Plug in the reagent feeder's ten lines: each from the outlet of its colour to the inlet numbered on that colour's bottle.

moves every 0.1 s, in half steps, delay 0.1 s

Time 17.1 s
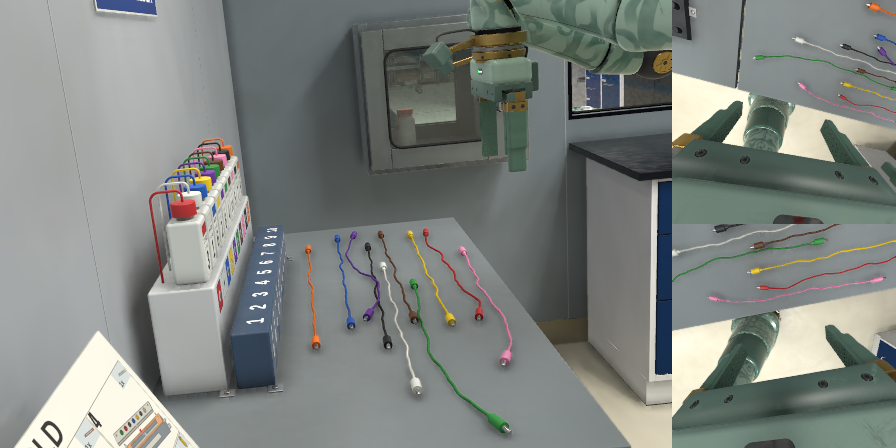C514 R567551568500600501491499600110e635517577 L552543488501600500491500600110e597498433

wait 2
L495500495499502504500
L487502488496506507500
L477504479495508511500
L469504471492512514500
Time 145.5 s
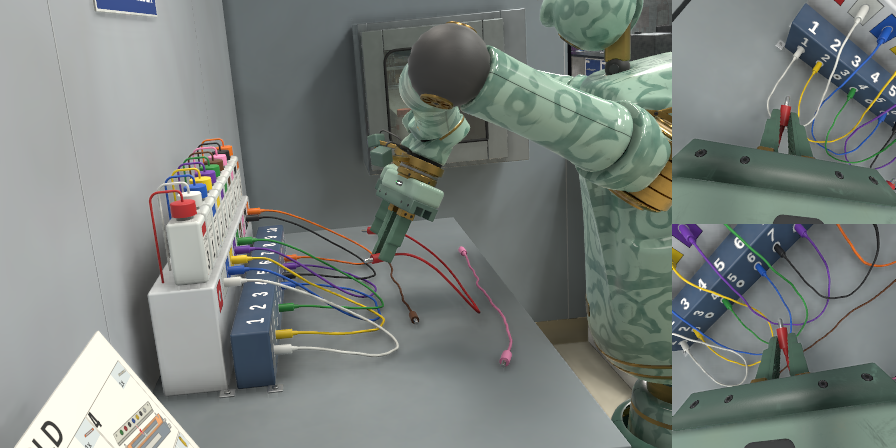C514 R511587579453588508539513591013e562521642 L509583524453587486461493592012e533509465

R467516395497480503500 L447500473499514502500
R464520399497480503500 L443502474501516502500
R461524400497480503500 L437502472502516501500
R453530408497476503500 L426504474501518502500
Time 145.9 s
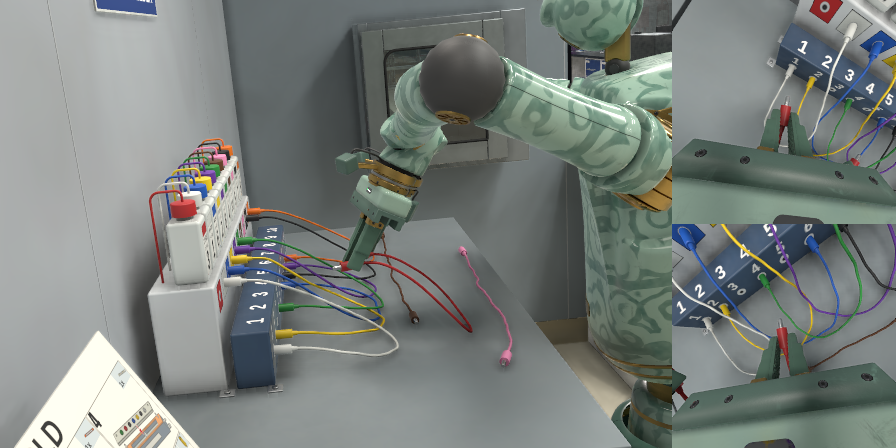C514 R503592556451587500525514596013e553525625 L497583519451587493472493596012e535512456

R443540420497474503500 L413508478501520502500
R436550445497474503500 L405512484501520502500
R430558477497474503500 L401516489501518502500
R431556502497478503500 L408516495501516502500
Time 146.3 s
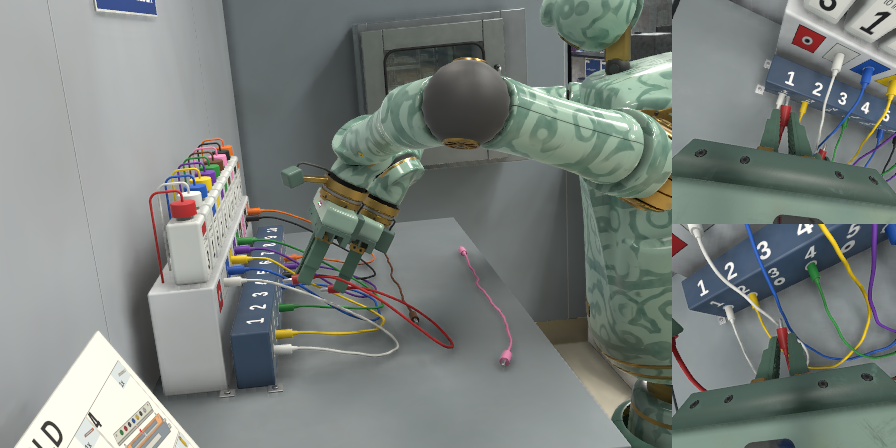C514 R491601541451586489506516599013e548535611 L478586514450587500486492599012e535518451

R438550514497484503500 L419514499499512502500
R450538515499490504500 L438510500499508502500
R463526515499496502500 L458506501
R474516512 L477502502502502501500
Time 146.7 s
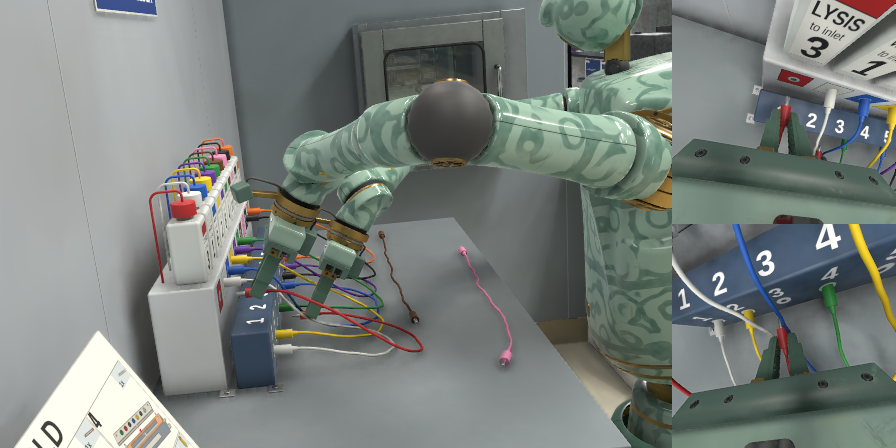C514 R479611543451585482495517598013e547546610 L462589513450586504494492599012e531523454

R485508508 L489500501
hold
hold
L502498501
hold
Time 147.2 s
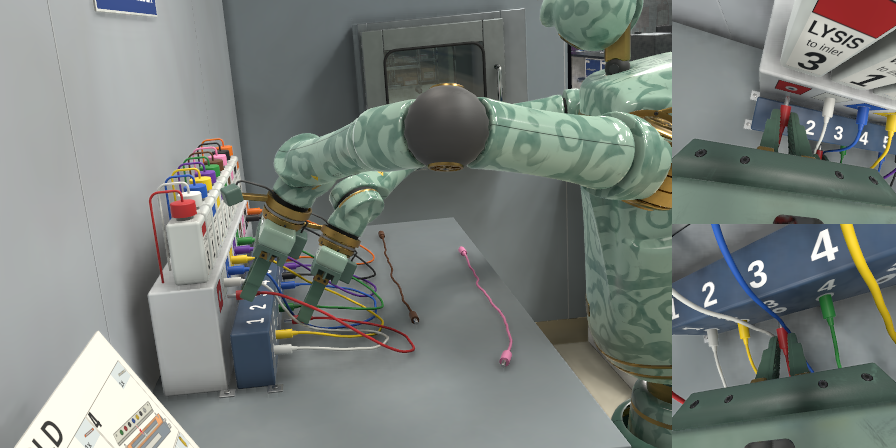C514 R476613544451585482495517598013e547548609 L459589514450586505495491599012e530524455

hold
R491498502499498502500 L491498502500502500500
R484498504499496502500 L482496503
R483500502 L482498503500502500500
R485498500 L487498501
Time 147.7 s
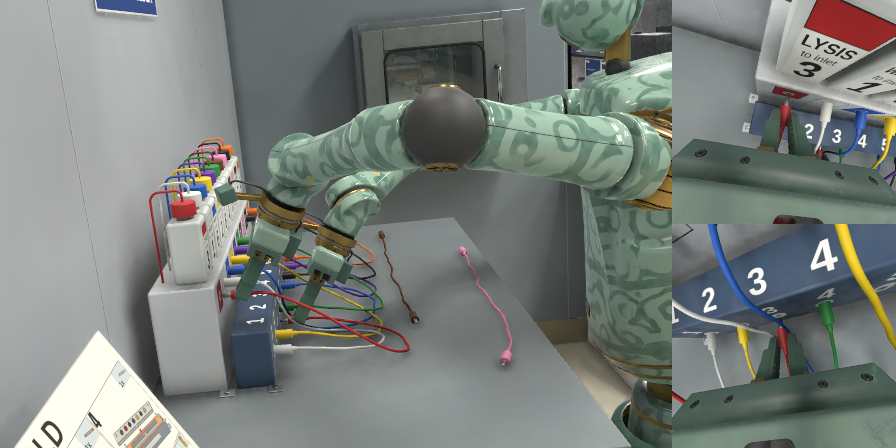C514 R474613545451585482494518598013e547549608 L457589514450587506496491599012e530525456

R490496499 L490498499
R490498499 L490498499
L494498500
hold
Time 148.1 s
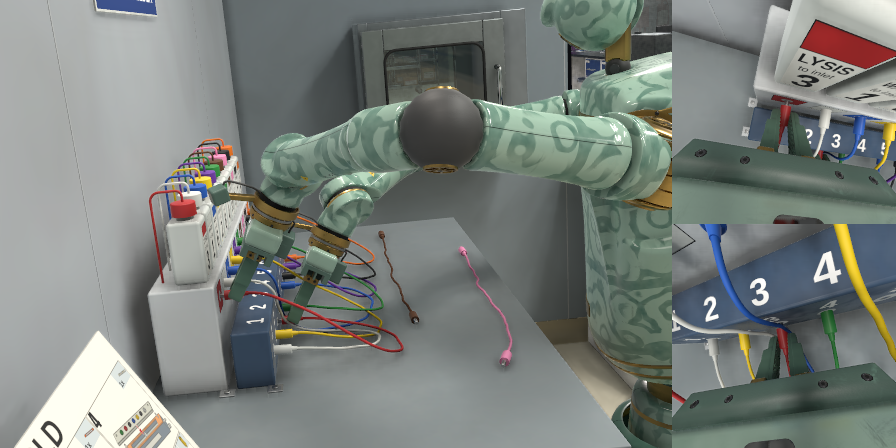C514 R472613545451585481493518598013e547550606 L455589514450587506496491600012e529525457

hold
R494500500501500502500 L494498500499500502500
R487500501 L487500501
R484500500499500504500 L484500500499500504500
R479500500 L479500500
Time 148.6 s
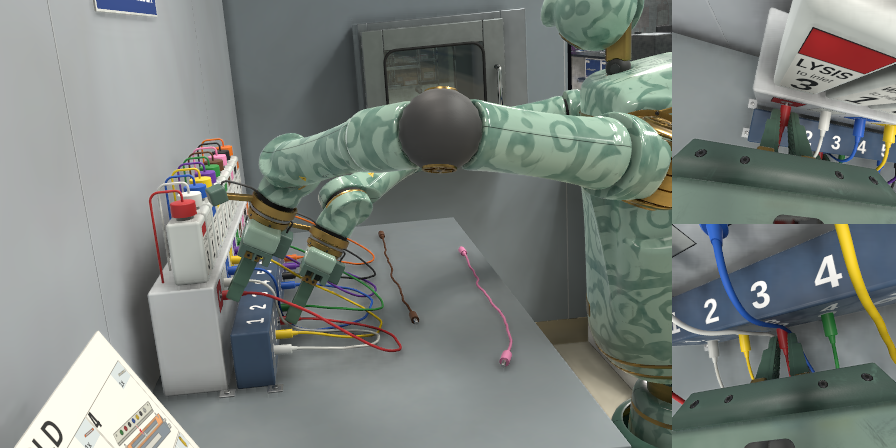C514 R471613545451585482493517598013e547550605 L454589514450587505496491600012e529526458

R477500500501500504500 L477500500501502504500
R477500500500500506500 L475500499500502506500
R477500500
R477500500
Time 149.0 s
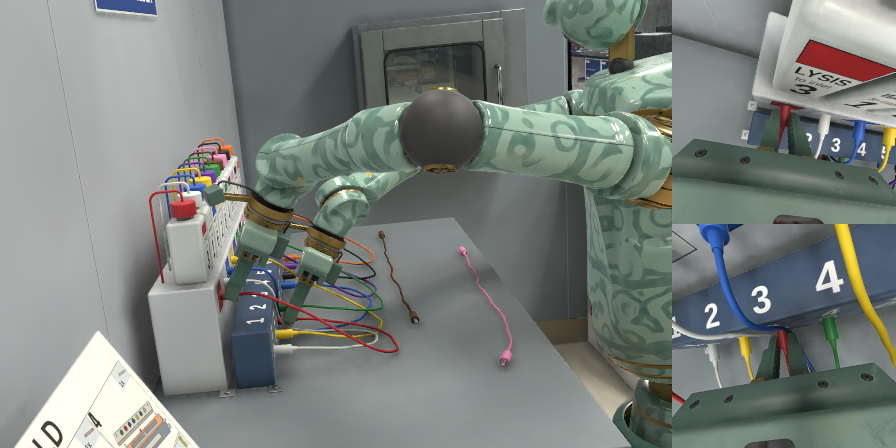C514 R470613545450585482494517598013e548551603 L453589514450586505496492600012e528526459

hold
L475500499
L477500500
R485500500 L484500500
R493500502499500504500 L491500502501502504500
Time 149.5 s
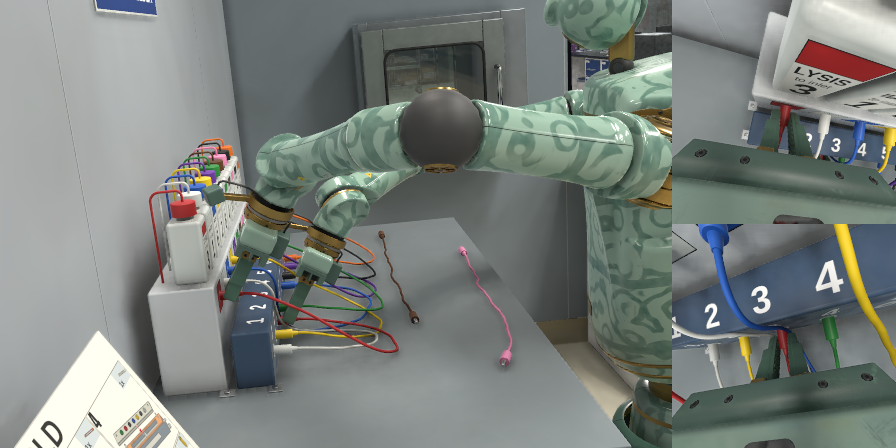C514 R470613545450585482494517598013e548551603 L453589514450587505496492600012e528526459

R498498501499500502500 L498498501501500502500
R499498502500500500500 L502498501500500500500
R500498500
R499498502500500500514 L501498502500502500514
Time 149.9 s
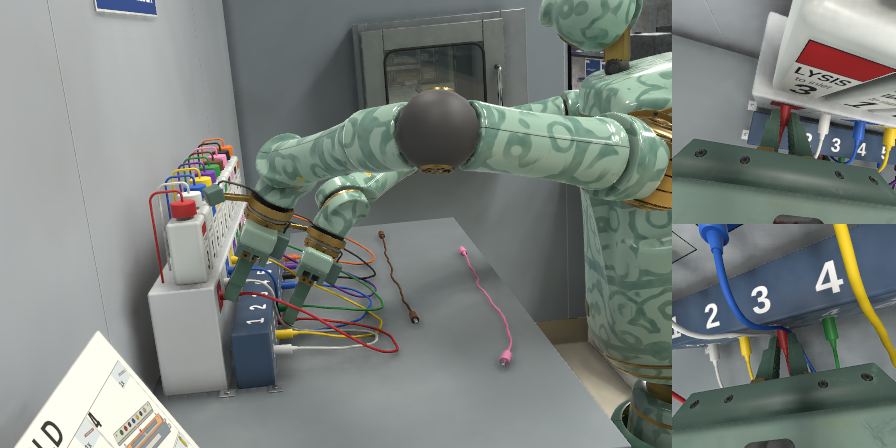C514 R470613545451585482494518598013e547550605 L453589514450587505496492600012e528526458

hold
R502500501 L500500500
hold
R502498501 L502496499
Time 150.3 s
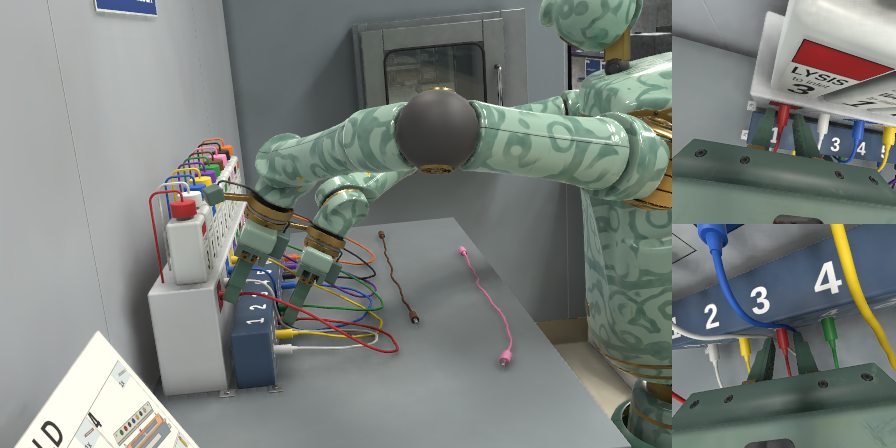C514 R470613545451585482494518598027e547550605 L453589514450587506497492600026e528526459

R509486505 L509486498
R519470507500502500500 L518476497500498500500
R532446513500506500500 L529464491500494500500
R544426520502512499500e505444543 L539456486500492500500
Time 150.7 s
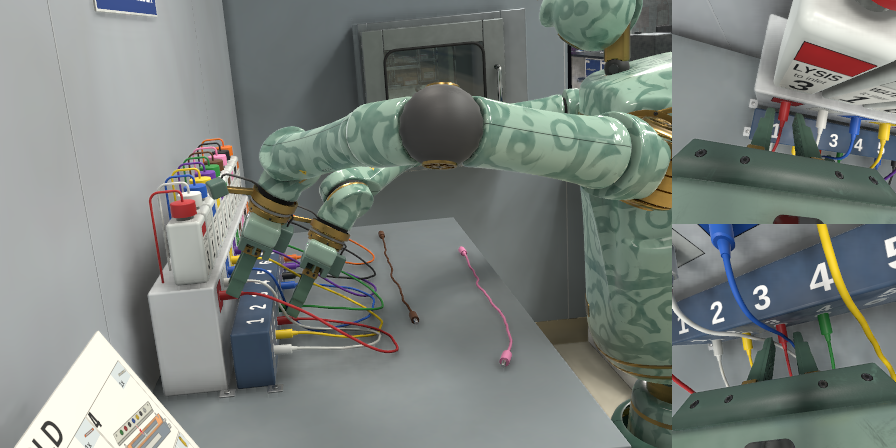C514 R473609546450585482495518598027e547548607 L455586513450587505495492600026e529524457

R553414527502518499500 L543460479500490500500
R557414534501524498500 L544472475498486499500
R561424548501530496500 L550482478498482499500
R565440564504534495500 L556488486498478499500
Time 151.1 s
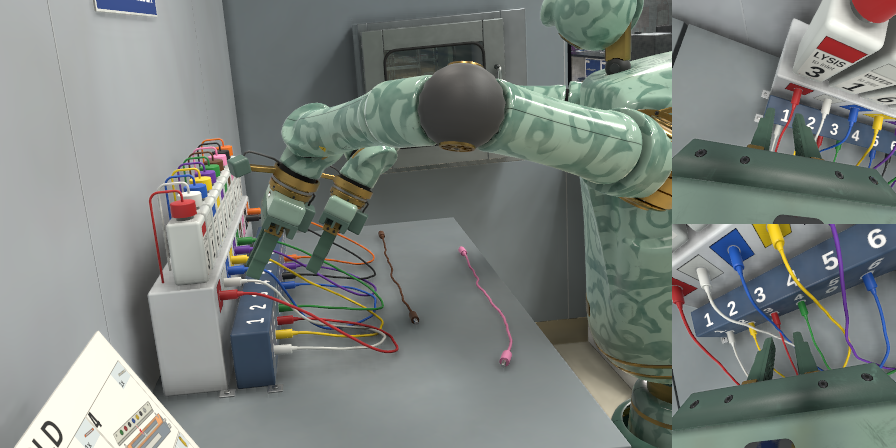C514 R484591552449585490509517598027e549534617 L464578509450586500487492599026e534519452

R569456575504536495500 L560494492499478498500
R568470583504538495500 L563498497499478498500
R567482587504538495500 L565502499499476498500
R566490591504540495500 L563502503496476499500
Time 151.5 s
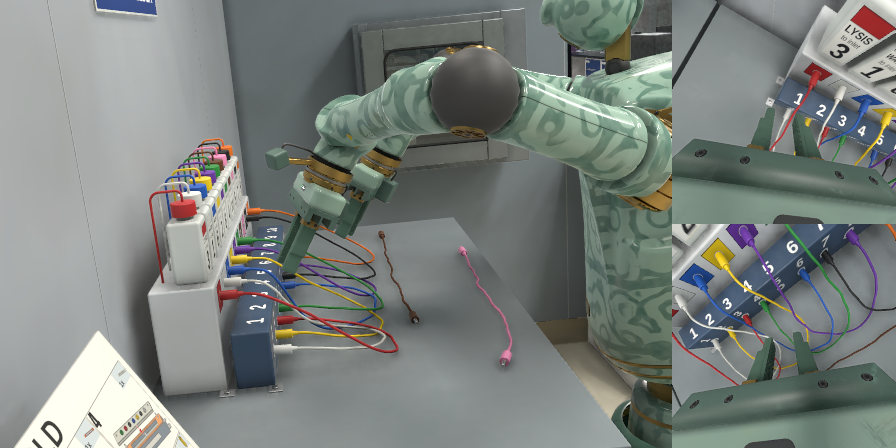C514 R498582568451587506535514593027e555521628 L477577507451587491470493595026e537515449

R566494593504540495500 L563504505496476499500
R566498593505538497500 L565504505499478498500
R566500591505538495500e535488555 L565506505499478498500
R564500590504538495500 L563506505499476498500
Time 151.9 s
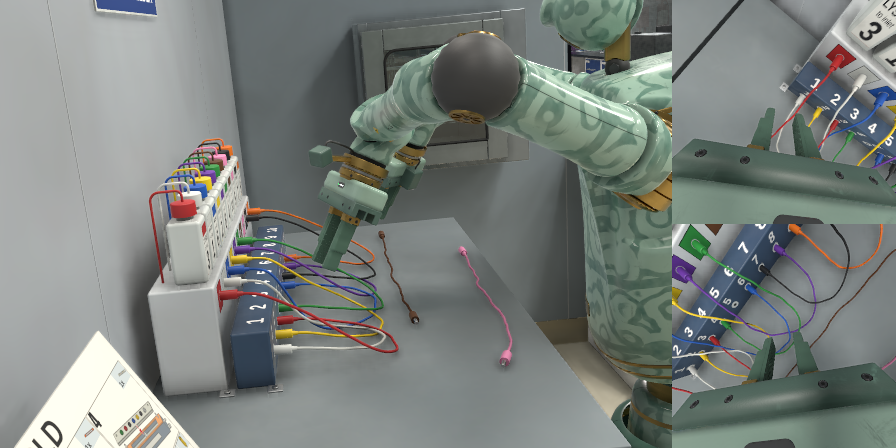C514 R512582588456587521560511580027e562515639 L491578508454587482454495589026e538511451

R564502590504540495500 L562504507499476498500
R565502588504540495500 L562504507499478498500
R564500586504538495500 L561504506499478498500
R562500585505538497500 L561506506499476498500
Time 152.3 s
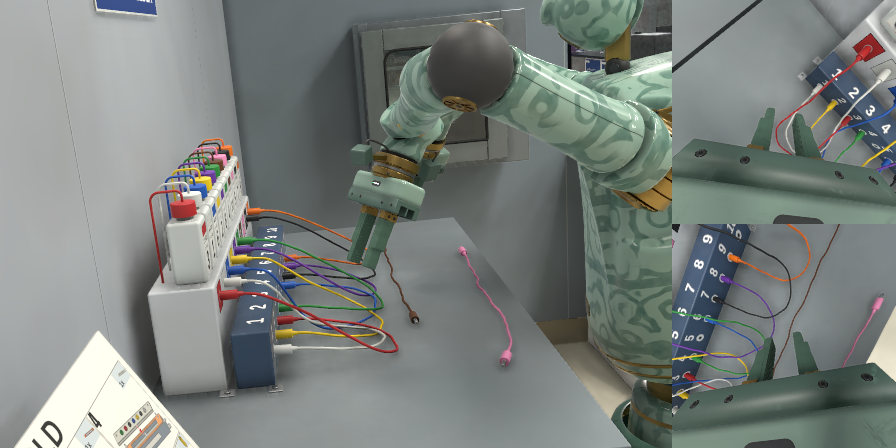C514 R526582606466588533580508560027e571514651 L504580509459587473440496580026e538509455

R560500583505540497500 L559506506498476499500
R561500581504540495500 L557504505498478499500
R560500577504538495500 L557504503497478497500
R558502576504538495500 L555504505497478497500
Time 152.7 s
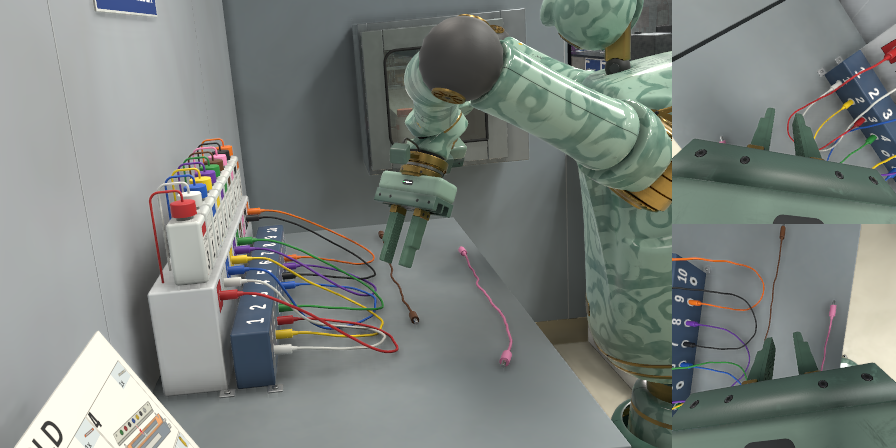C514 R539582624479588543593505536027e581513660 L517581510465587465427497568026e536507461

R557500574504538495500 L553504504499476498500
R556500569503538497500 L550504506499476498500
R550498561505536497500 L546504504499478498500
R542498551505532497500 L541502503498482499500
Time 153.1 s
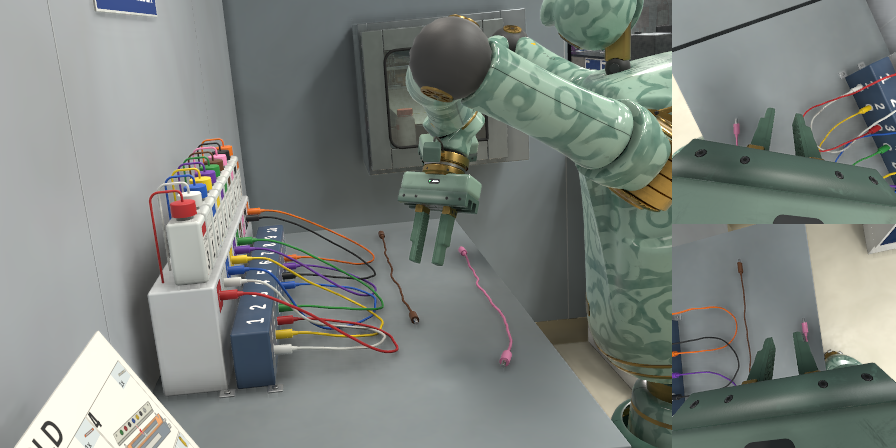C514 R551582639494588548600502509027e593514668 L528582511473587458416499554026e534507467

R528496533503524497500 L527502501500486500500
R516496517501516498500 L515500500501492498500
R507498506
hold
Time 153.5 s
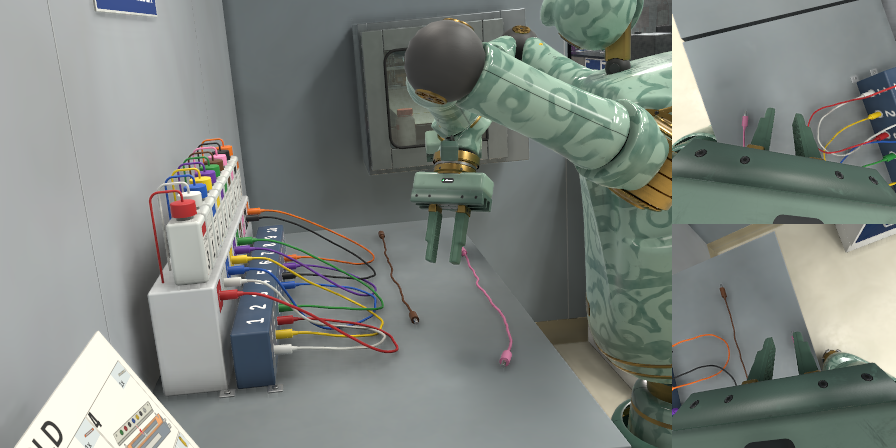C514 R556582645503587549600501494027e598515671 L533582511477587456412500547026e533508469

hold
B499499501
B495495508
B487487520
R504498501 B478478531
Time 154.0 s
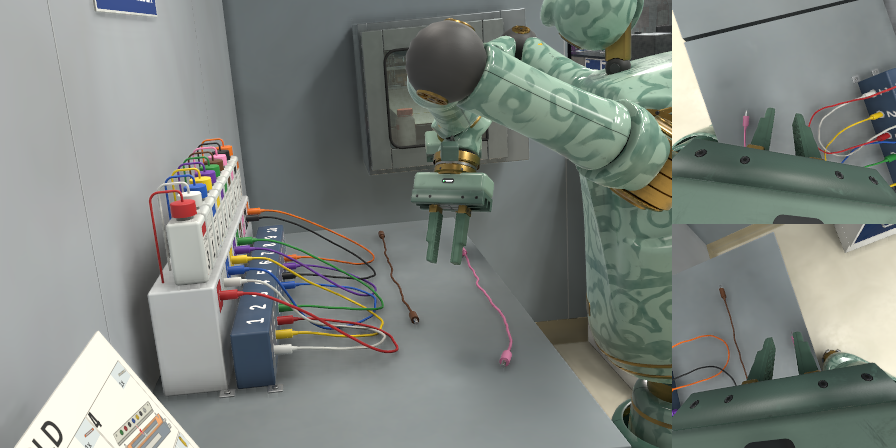C514 R556582645502587550600500494027e598515672 L534582511477587456411501546026e534508469

L506496502499500502500 B474473537
R505498504500500500500 B476475535
B481481528
B490490515
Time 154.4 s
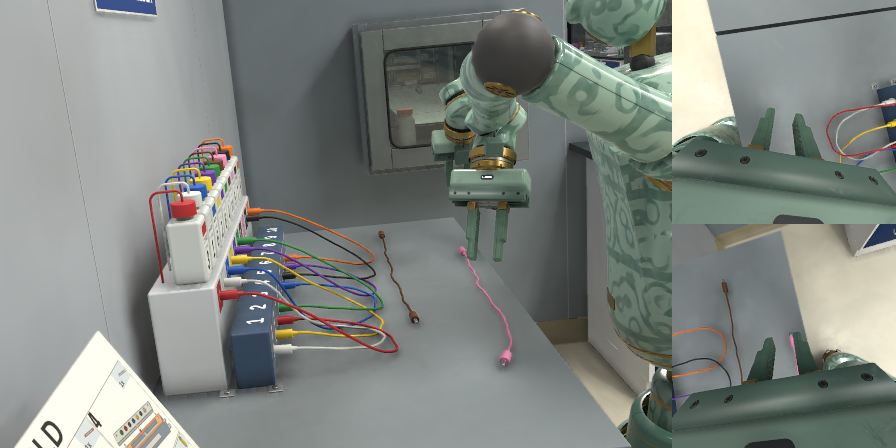C514 R558582645497587550600501504027e597515675 L550581509481586453407500537026e553507467

hold
hold
hold
hold
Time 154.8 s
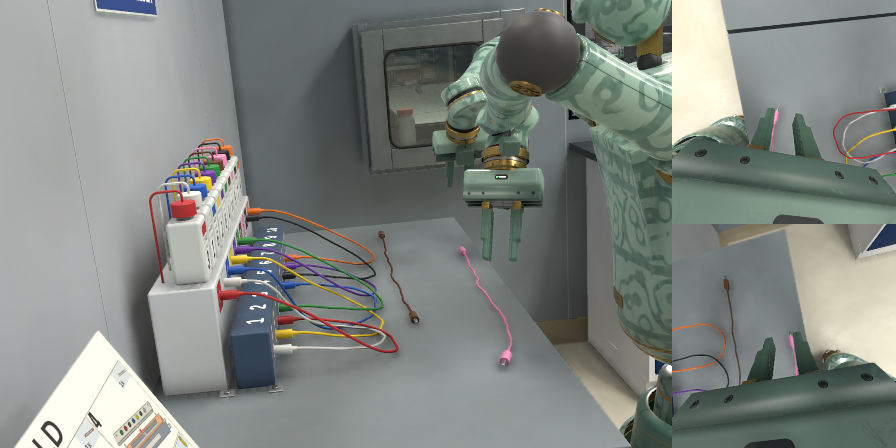C514 R558582644496587550600500507027e597515676 L553582508483587453406500535026e558507467

R504514499 L504514499
R502534499 L504534499
R502562499 L502562499
R503582497 L504582499500498500500
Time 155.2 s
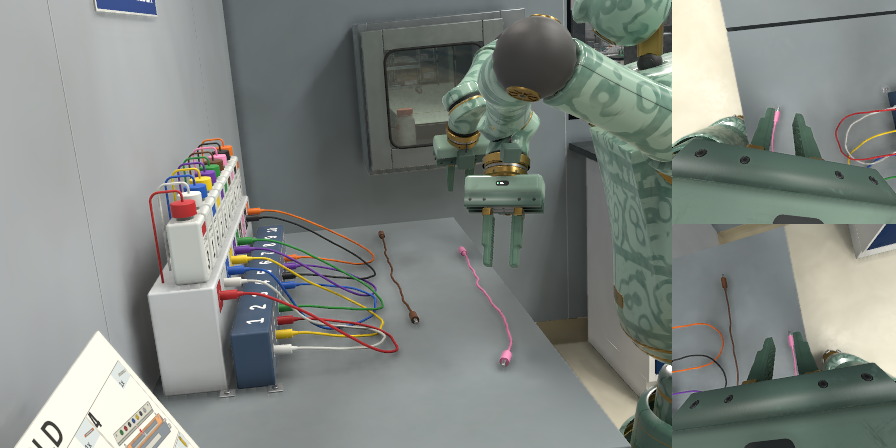C514 R558585644496587550600500507027e596517676 L553585508483586453406500535026e557510468

R505586497 L506586500
R505576497 L504576499
R503558497 L504558501502500501500
R502540499 L502540501
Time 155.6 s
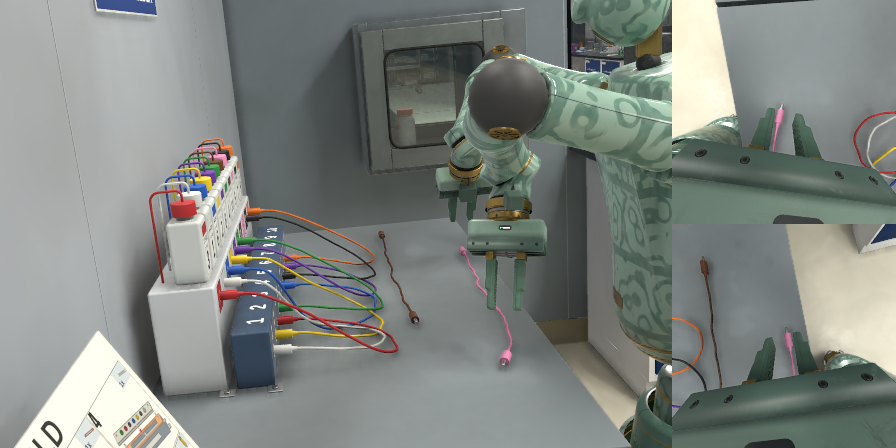C514 R559603644497587550600500507027e589526676 L554603508483586452406500534026e550521472

R502524501 L502524501
R500512500 L502512501
hold
hold
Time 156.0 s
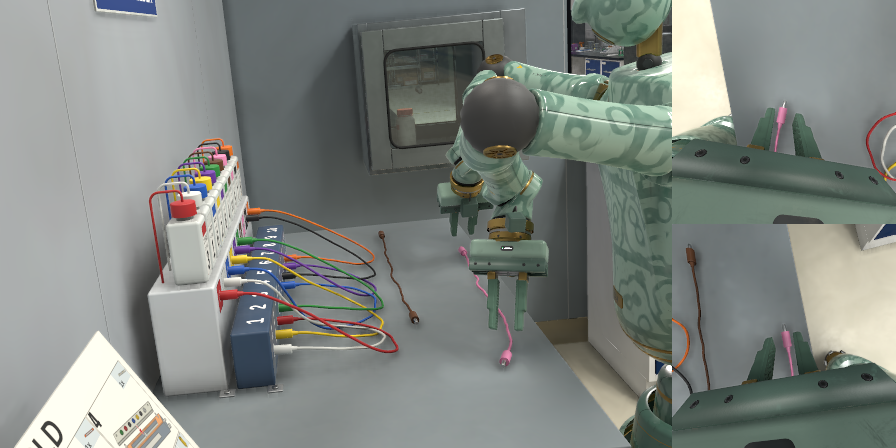C514 R559609643497587550600500507027e587529675 L554609508483587453406500534026e548526473

hold
hold
R502510501502498501500 L501510498500502500500
R502522501 L499522498500504500500
R502532501 L498534499
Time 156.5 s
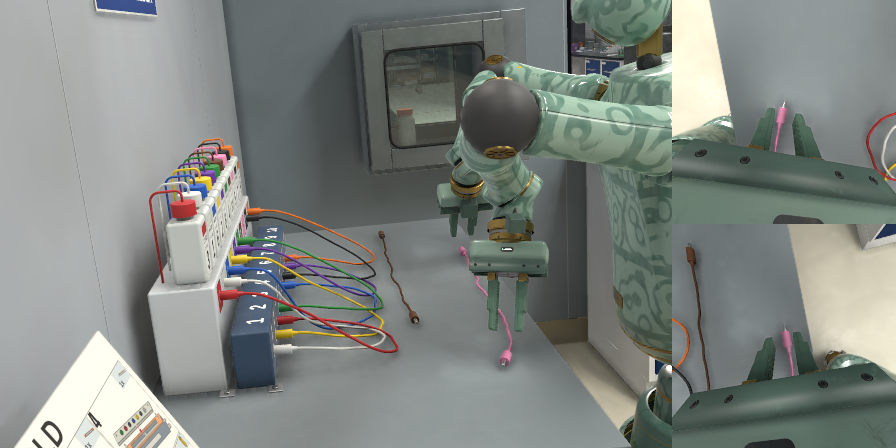C514 R559610643496587550600500507027e587530675 L554610508483587453406500534026e548526473

R502538501 L500540500500502500500
R502536501 L502536501
R500528500500498500500 L502526501
R502518501 L500516500
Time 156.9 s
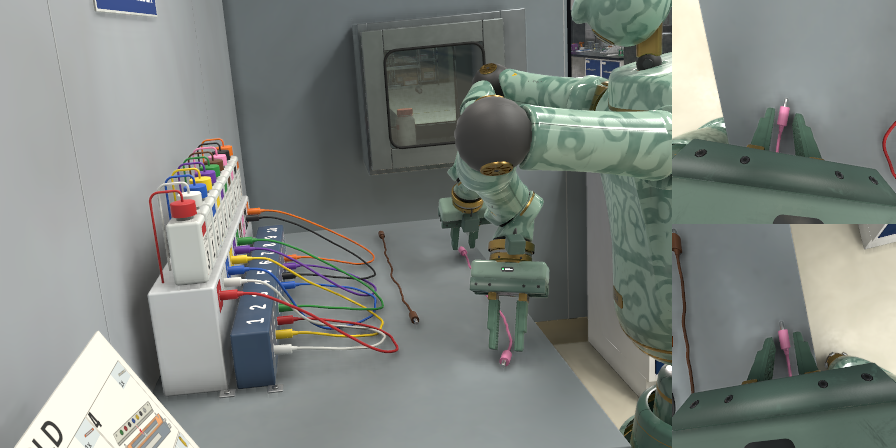C514 R559618644496586550600500508027e584534674 L554618508482587453407500536026e546531475

R502510501 L500510500
R500504500 L502506501
R500502500 L502504501
hold
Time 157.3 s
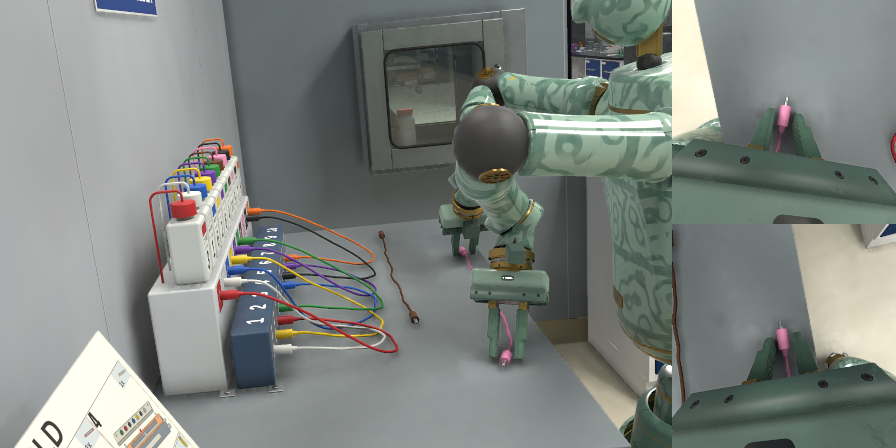C514 R559620644496586550600500508027e583536674 L554621508482586453407500536026e546533476

hold
R500502500500500500474 L500502500500502500474
hold
L500502500502500501500
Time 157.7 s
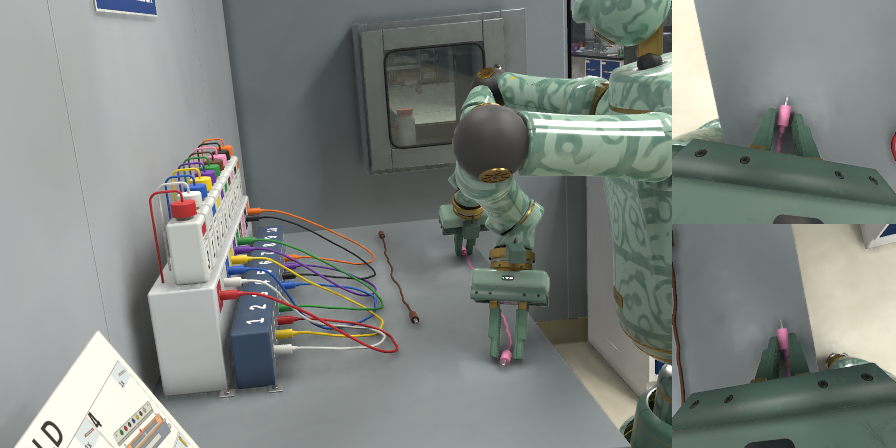C514 R559620644496586551600500508013e583536674 L554621508482586453407500537013e546533476

hold
R498494499 L500494500
R498480499498498499500 L498480499500502500500
R495454496500492500500 L495454503500508500500
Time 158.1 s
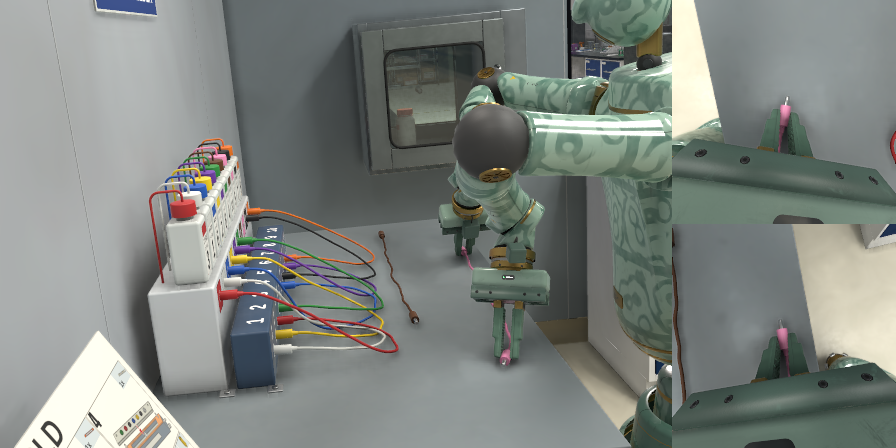C514 R559620644496586550600500509013e583536674 L554620508482587453407500537012e546533476

R489424493500482500500 L492426506500514500500
R482414491500472500500 L485414508500520500500
R477420487500468500500 L478420513500524500500
R469434483502464501500 L472432517498526499500e521454491
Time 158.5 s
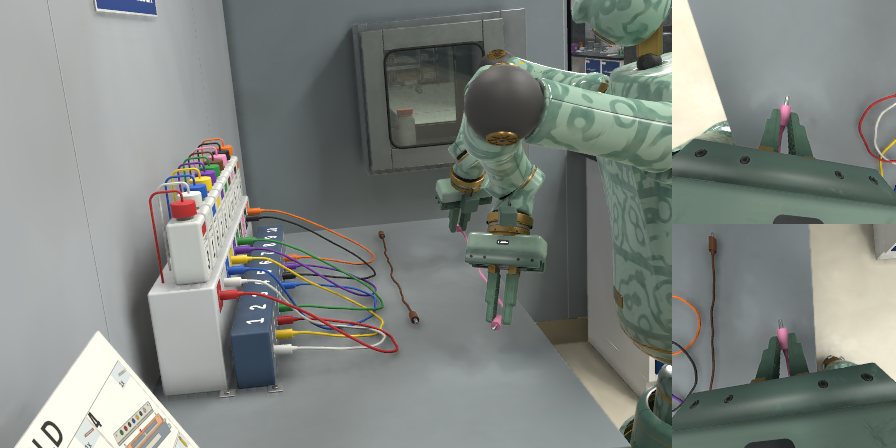C514 R556604642488587548597500524013e588527675 L551605510476587457412500548012e550522473

R464444482502464501500 L469444521498528501500e518462497
R462452479500464500500 L466452524499528502500e517464498
R459458474500464500500 L465458530500528500500
R456464471500462500500 L462464533500526500500
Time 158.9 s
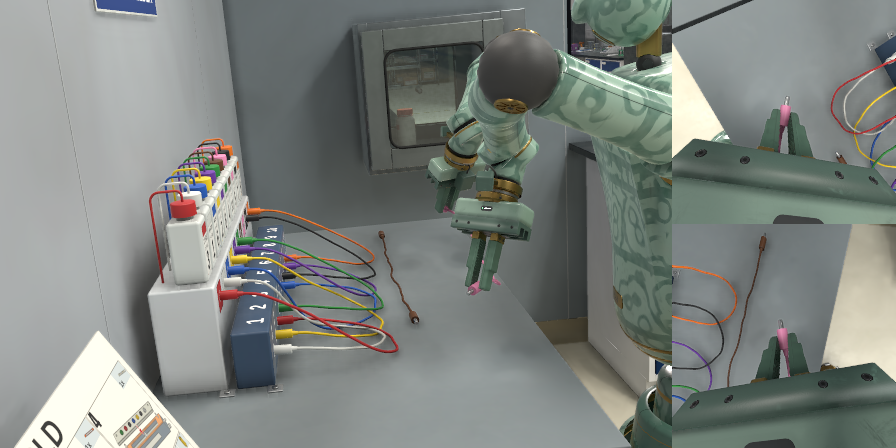C514 R548593638475586544587500549013e591519674 L544593515468587462424500565012e554512472

R451468468500462500500 L457470534500528500500
R449474465500464500500 L456472538499528502500
R450474463500464500500 L460474541499528502500
R456476463500462500500 L467474543502528501500
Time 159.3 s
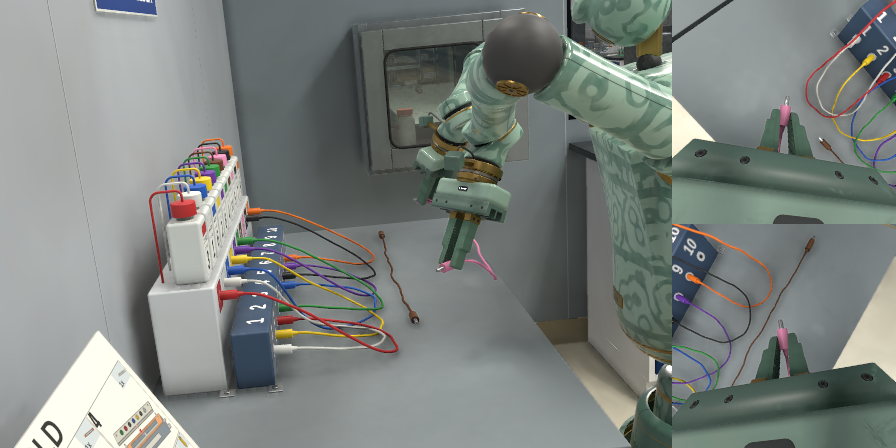C514 R537586631464586536570499571013e590515671 L535587522460586469438500579012e556508474

R461474462499462502500 L473474545502528501500
R464474463499464502500 L480474544500528500500
R469472462500464500500 L485472546499526502500
R473472463500462500500 L491472547499526502500
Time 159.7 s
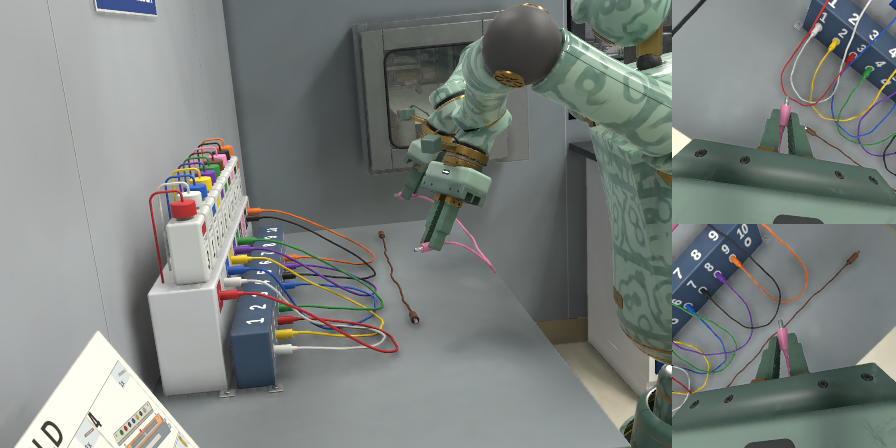C514 R528581623456586525548499588013e588514669 L530581532455587478456500590012e556505477

R475470462498462499500 L496470546500528500500
R477470463498464499500 L497470547500528500500
R480470461500464500500 L500470546502528501500
R481472462499464502500 L500470546502526501500
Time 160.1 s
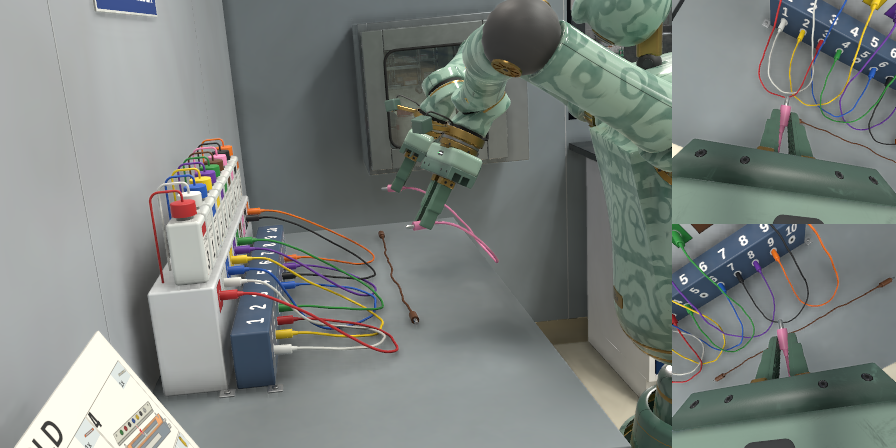C514 R523575615451587512522499597012e588513668 L529575542451586487475500597012e557503481

R483470462499464502500 L502472544500526500500
R488476470500470500500 L504476538500522500500
R493482479500480500500 L503482526500516500500
R497490489500488500500 L503490513500510500500
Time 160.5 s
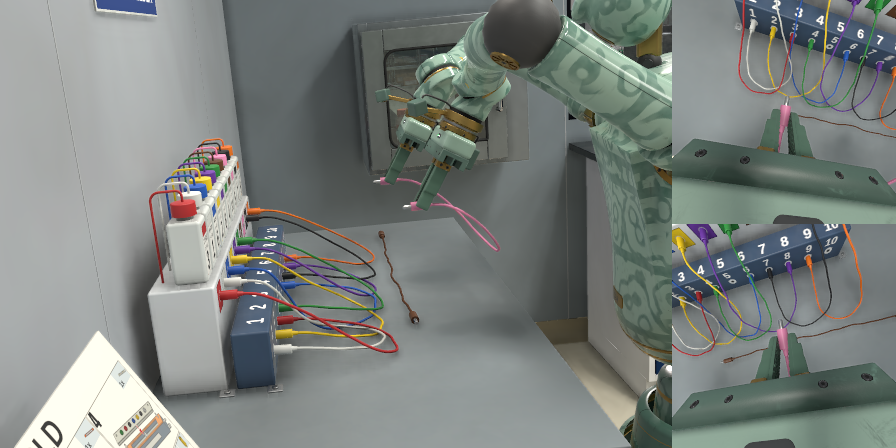C514 R520570608449586500499499600012e587512667 L529569551450586496492500600012e558501484

L503496505
hold
hold
hold
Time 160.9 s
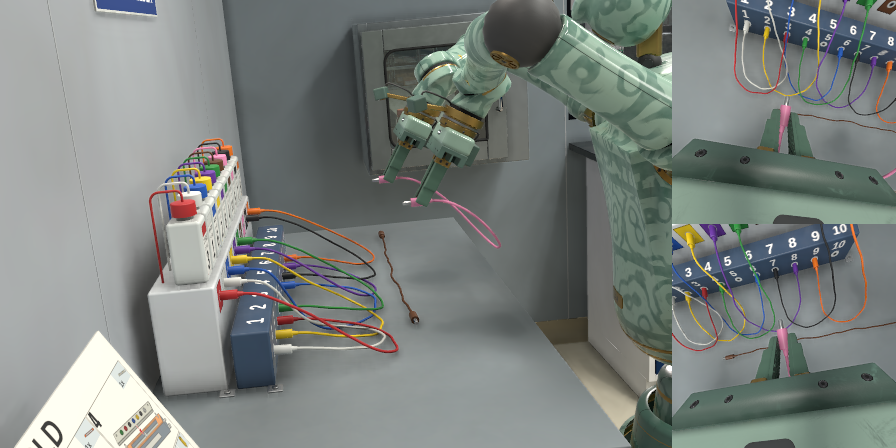C514 R519569607449586498495499600012e587512667 L529569552450586498495500600012e558501484

hold
B501499500
B505497500
B509494500
B513491500
B516489501
